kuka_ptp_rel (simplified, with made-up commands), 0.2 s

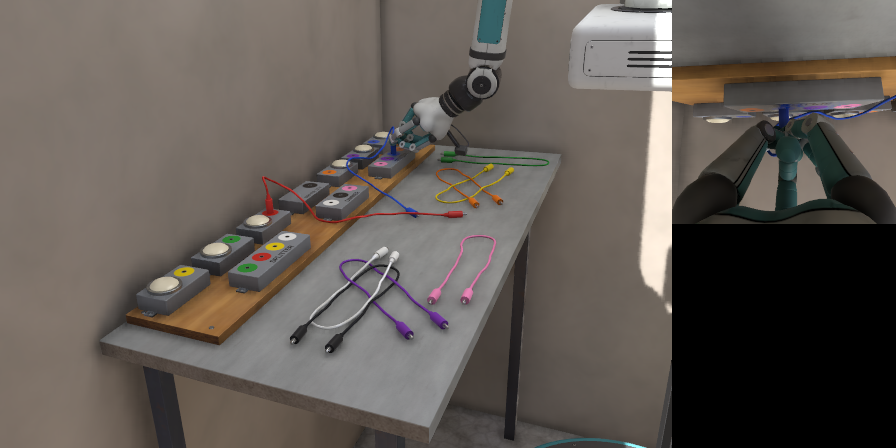R joints 43 64 106 -50 -44 -23, 580 -304 65, 78 0 -63, 52 55 65, 21, tips 0 20 114, -4 5 131, 0 14 144, 15 -16 88, -14 5 144. Torso joints 884. Base. Camera 78 1074 473, 41 -83 -38, -91 -42 -5

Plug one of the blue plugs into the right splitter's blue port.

PTP_REL {A1 -0.36, A2 -1.56, A3 0.32, A4 -0.62, A5 0.84, A6 1.32}
GRIP(4.5)
